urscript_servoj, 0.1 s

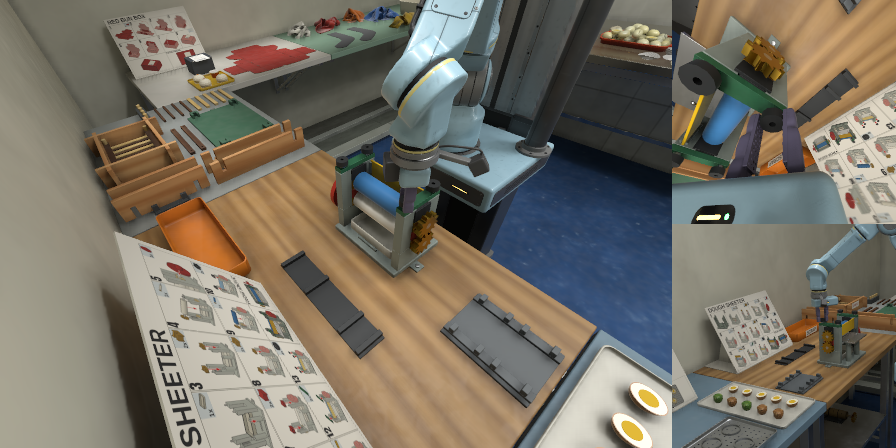R joints -33 27 -10 105 -9 58 42, 497 208 199, -1 0 -100, 62 78 -1, 23. Torso joints 540. Base. Camera 815 449 539, -41 -59 -70, -78 62 -6
servoj([-0.5771, 0.4734, -0.1819, 1.8240, -0.1553, 1.0083, 0.7395])
rq_move(173)
set_torso([0.540])
set_base([0.000, 0.000, 0.0000])

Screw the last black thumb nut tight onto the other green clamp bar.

servoj([-0.6579, 0.4919, -0.3111, 1.8113, -0.0818, 1.0367, 1.1425])
rq_move(254)
